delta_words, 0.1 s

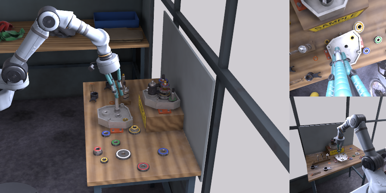R -111 886 1584, 26 97 1, 53 -13 -84, 17. Base. Camera 1020, 1 49 87, 100 -2 0

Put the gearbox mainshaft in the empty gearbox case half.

R left 1 away 1 open 15
